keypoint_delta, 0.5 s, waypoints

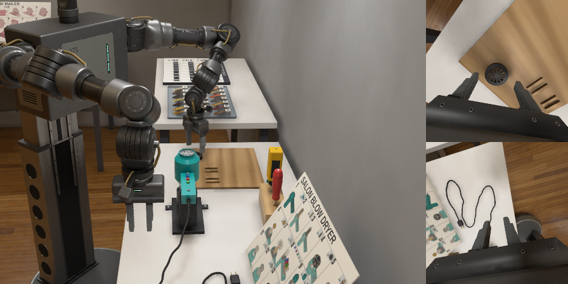R -150 648 922, 0 100 0, -100 0 -7, 29. L -49 837 1734, 0 100 0, 62 0 -79, 78. Base. Camera 900, 1 43 90, 100 -2 0

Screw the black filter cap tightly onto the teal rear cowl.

R500500501499500498499500498 L500537501493500505504499493 B500500500
